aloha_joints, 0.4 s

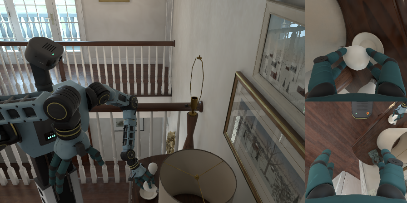R joints 142 18 -123 66 -41 100 128, 492 -128 1475, 0 0 -100, 0 100 0, 112, tips 19 -66 131, 19 66 131, -19 66 131, -19 -66 131. L joints -17 58 -48 101 -26 -42 103, 311 345 851, 57 15 -81, -78 -21 -59, 40, tips 19 28 130, 19 -28 131, -19 -31 131, -19 31 131. Torso joints 929. Camera 951 -326 1973, -58 64 -51, 74 68 1
[-0.293, 1.011, -0.843, 1.764, -0.455, -0.737, 1.798, 0.36, 0.019, 0.028, 0.130, 0.019, -0.028, 0.131, -0.019, -0.031, 0.131, -0.019, 0.031, 0.131, 2.486, 0.308, -2.155, 1.159, -0.710, 1.749, 2.237, 1.00, 0.019, -0.066, 0.131, 0.019, 0.066, 0.131, -0.019, 0.066, 0.131, -0.019, -0.066, 0.131, 0.929]

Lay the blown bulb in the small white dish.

[-0.263, 0.920, -0.849, 1.631, -0.502, -0.678, 1.801, 0.23, 0.019, 0.021, 0.129, 0.021, -0.017, 0.128, -0.017, -0.015, 0.128, -0.017, 0.015, 0.127, 2.486, 0.308, -2.155, 1.159, -0.709, 1.749, 2.237, 1.00, 0.019, -0.066, 0.131, 0.019, 0.066, 0.131, -0.019, 0.066, 0.131, -0.019, -0.066, 0.131, 0.929]
